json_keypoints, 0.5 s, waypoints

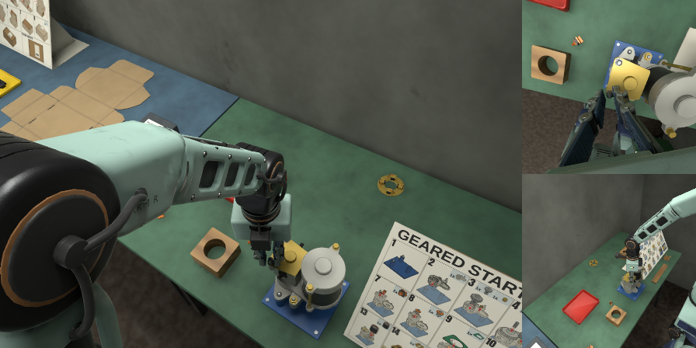R 398 73 1024, -1 0 -100, 51 -86 0, 17. Base. Camera 163 -159 1719, 45 42 -79, 58 -81 -10
{"arm": {"points": [398.3, 73.4, 1144.4, 388.3, 89.1, 1024.4, 407.1, 57.6, 1024.3]}, "base": [0.0, 0.0, 0.000]}

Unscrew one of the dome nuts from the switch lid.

{"arm": {"points": [398.2, 72.8, 1144.4, 408.5, 87.0, 1024.3, 386.2, 57.8, 1024.5]}, "base": [-0.1, 0.1, 0.000]}
